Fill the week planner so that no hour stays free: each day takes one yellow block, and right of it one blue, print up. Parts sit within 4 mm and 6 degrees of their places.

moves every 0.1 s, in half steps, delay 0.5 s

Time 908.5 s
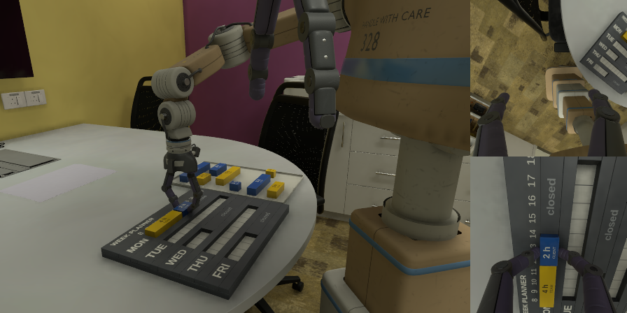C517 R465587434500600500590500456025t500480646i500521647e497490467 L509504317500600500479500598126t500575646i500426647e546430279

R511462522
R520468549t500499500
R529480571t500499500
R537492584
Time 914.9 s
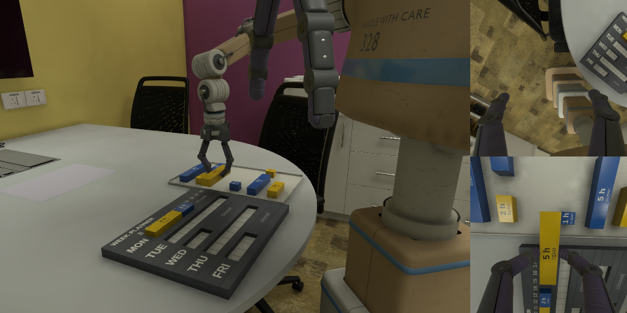C517 R483577466500600500590500456024t500480646i500520646e513482502 L509504318500600500479500598126t500575646i500426647e546430279

R476496399
R476496399
R480498410
R484502426
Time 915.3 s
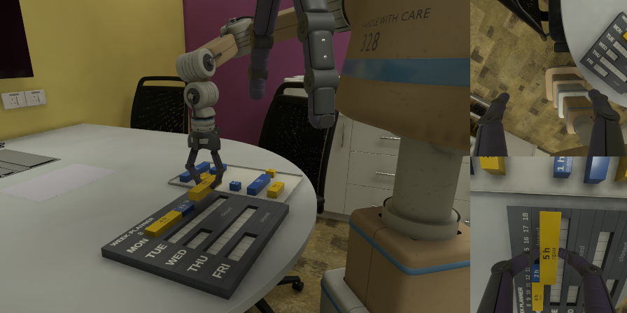C517 R478577447500600500590500456024t500480646i500520646e504483489 L509504317500600500479500598126t500575646i500426647e546430279

R489506445
R494510468
R499510486
R501506496
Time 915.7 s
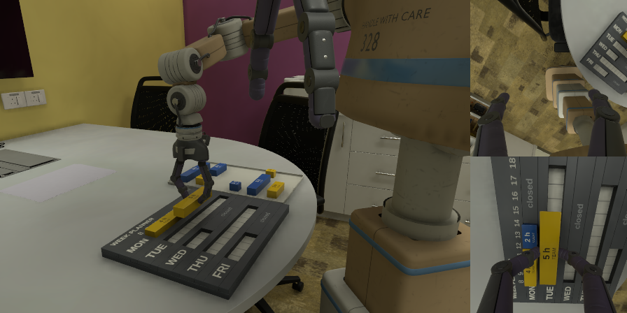C517 R472578423501600500590499456024t500480646i500520646e496486464 L509504317500600500479500598126t500575646i500426647e546430279

R502502500
hold
hold
hold
